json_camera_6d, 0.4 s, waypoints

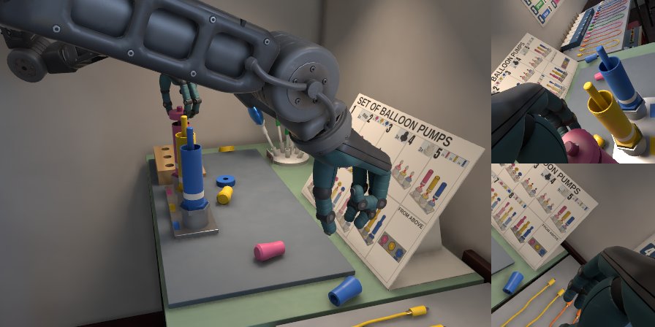R 123 70 541, 0 92 39, 85 -20 48, 26, tips 15 26 125, 24 67 126, 6 68 125, -10 40 66. L -161 -127 1053, 4 92 39, -81 -20 55, 44, tips 16 -15 124, 24 -74 125, 6 -75 125, -10 -43 56. Base. Camera 1285, -1 -92 -38
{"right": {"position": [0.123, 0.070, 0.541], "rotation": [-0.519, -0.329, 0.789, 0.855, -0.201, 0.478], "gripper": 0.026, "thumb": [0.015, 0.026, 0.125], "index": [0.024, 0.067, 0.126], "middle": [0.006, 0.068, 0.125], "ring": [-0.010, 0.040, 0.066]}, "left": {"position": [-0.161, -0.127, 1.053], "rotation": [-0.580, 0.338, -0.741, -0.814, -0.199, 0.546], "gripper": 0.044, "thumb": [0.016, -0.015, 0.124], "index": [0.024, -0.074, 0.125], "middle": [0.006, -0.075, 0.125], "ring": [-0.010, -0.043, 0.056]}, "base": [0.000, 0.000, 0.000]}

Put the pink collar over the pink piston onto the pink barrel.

{"right": {"position": [0.123, 0.071, 0.541], "rotation": [-0.519, -0.329, 0.789, 0.855, -0.201, 0.478], "gripper": 0.026, "thumb": [0.015, 0.026, 0.125], "index": [0.024, 0.068, 0.126], "middle": [0.006, 0.068, 0.125], "ring": [-0.010, 0.040, 0.066]}, "left": {"position": [-0.161, -0.117, 1.057], "rotation": [-0.580, 0.338, -0.741, -0.814, -0.199, 0.546], "gripper": 0.030, "thumb": [0.018, -0.039, 0.119], "index": [0.023, -0.061, 0.122], "middle": [0.006, -0.062, 0.121], "ring": [-0.010, -0.043, 0.056]}, "base": [0.000, 0.000, 0.000]}
